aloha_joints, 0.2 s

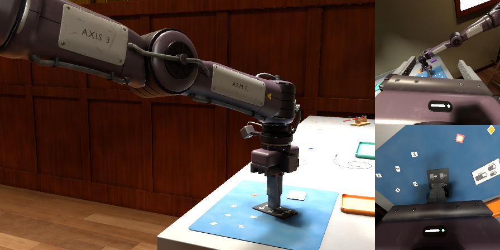R joints 68 17 -2 9 -34 -76 124, 680 -375 21, 0 0 -100, 96 -28 0, 0. L joints 74 54 -63 96 -33 53 -131, 521 45 400, -10 -99 -7, -92 12 -38, 110. Torso joints 766. Camera -146 -679 340, 83 53 -17, 54 -84 0
[1.290, 0.948, -1.095, 1.681, -0.572, 0.925, -2.295, 1.00, 1.194, 0.302, -0.032, 0.159, -0.599, -1.323, 2.169, 0.00, 0.766]

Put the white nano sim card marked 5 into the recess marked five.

[1.290, 0.948, -1.095, 1.681, -0.571, 0.924, -2.295, 1.00, 1.192, 0.302, -0.034, 0.162, -0.601, -1.322, 2.171, 0.00, 0.767]
